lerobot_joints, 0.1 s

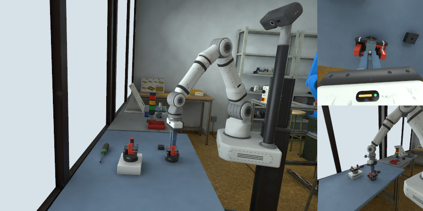R joints -41 27 115 0 38 -166, 414 314 90, 0 1 -100, 46 -89 -1, 10. Torso joints 491. Base. Camera 295 1345 469, 19 -97 -18, -98 -20 6
{"j1.pos": -41.5, "j2.pos": 26.7, "j3.pos": 115.1, "j4.pos": 0.4, "j5.pos": 37.9, "j6.pos": -166.1, "grip.pos": 9, "t1.pos": 490.7, "forward.pos": 0.0, "left.pos": 0.0, "turn_left.pos": 0.0}

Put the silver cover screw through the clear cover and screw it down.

{"j1.pos": -41.4, "j2.pos": 27.1, "j3.pos": 115.2, "j4.pos": 0.5, "j5.pos": 37.5, "j6.pos": -166.3, "grip.pos": 0, "t1.pos": 490.7, "forward.pos": 0.2, "left.pos": 0.0, "turn_left.pos": 0.0}
